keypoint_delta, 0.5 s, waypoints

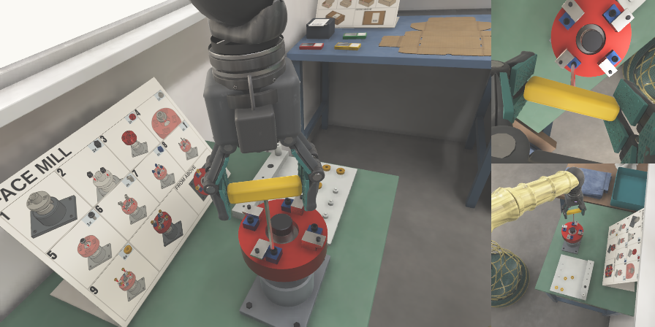R -12 252 267, -1 100 0, 100 1 3, 83. Base. Camera 522, -8 61 79, 99 14 0

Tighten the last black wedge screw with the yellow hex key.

R512484504539500437461499566 B500500500
